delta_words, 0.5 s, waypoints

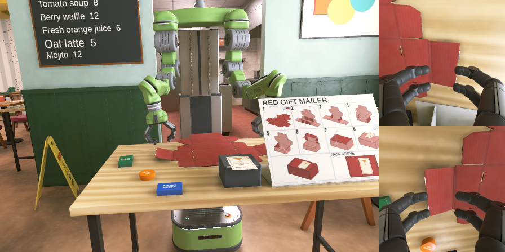R -132 303 1045, 15 99 1, 99 -15 7, 47, tips 18 -31 131, 18 32 130, -18 32 130, -18 -31 131. L 340 301 1077, -14 99 -1, 99 14 7, 42, tips 18 29 131, 18 -29 131, -18 -29 131, -18 29 130. Base. Camera 368, -1 22 98, 100 4 0

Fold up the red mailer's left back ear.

R right 76 down 16 away 75 tipaway 2 tipleft 1t500500500i500500500m500500500r500500500 L left 120 down 19 away 23 tipaway 1 tipright 5 close 4t500498500i500502500m500503500r500499500 B500500500
